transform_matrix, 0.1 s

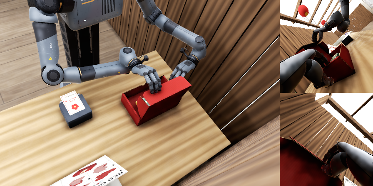R 558 36 231, 89 -4 -45, 45 -1 89, 8, tips 17 35 122, 25 60 125, 6 60 124, -14 58 121. L 503 241 77, 25 -56 -79, -16 78 -61, 44, tips 17 -16 124, 26 -76 125, 6 -77 124, -15 -76 121. Base. Camera 891 -428 1055, -36 40 -84, 56 81 14
right matrix: 0.039 0.449 0.892 0.558 0.999 -0.010 -0.039 0.036 -0.008 0.893 -0.449 0.231; gripper: 0.008; thumb: 0.017 0.035 0.122; index: 0.025 0.060 0.125; middle: 0.006 0.060 0.124; ring: -0.014 0.058 0.121
left matrix: -0.954 -0.164 0.251 0.503 -0.282 0.777 -0.563 0.241 -0.102 -0.607 -0.788 0.077; gripper: 0.044; thumb: 0.017 -0.016 0.124; index: 0.026 -0.076 0.125; middle: 0.006 -0.077 0.124; ring: -0.015 -0.076 0.121
base: 0.000 0.000 0.000

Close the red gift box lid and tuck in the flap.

right matrix: 0.042 0.583 0.812 0.556 0.999 -0.018 -0.039 0.037 -0.008 0.812 -0.583 0.225; gripper: 0.040; thumb: 0.017 0.016 0.123; index: 0.027 0.078 0.124; middle: 0.006 0.076 0.124; ring: -0.015 0.071 0.121
left matrix: -0.955 -0.166 0.244 0.503 -0.278 0.789 -0.549 0.241 -0.101 -0.592 -0.800 0.069; gripper: 0.029; index: 0.025 -0.064 0.123; middle: 0.006 -0.076 0.124
base: 0.000 0.000 -0.001
